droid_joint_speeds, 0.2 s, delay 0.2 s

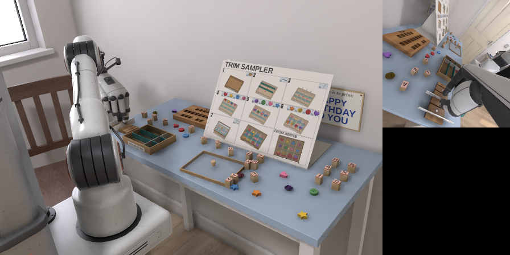R joints -57 54 52 -69 138 100, 453 467 49, -1 0 -100, -9 -100 0, 1, tips 21 50 176, 23 83 178, 9 62 106, -14 57 94, -30 56 85. Torso joints 418. Base. Camera -289 -693 623, 63 64 -43, 68 -73 -8

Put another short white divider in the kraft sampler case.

[0.00, 0.03, 0.00, 0.03, -0.04, 0.04, 0.99, 0.000, 0.000, 0.000, 0.000, 0.000, 0.000, 0.000, 0.000, 0.000, 0.000, 0.000, 0.000, 0.000, 0.000, 0.000, 0.000, 0.000, 0.000, 0.00]
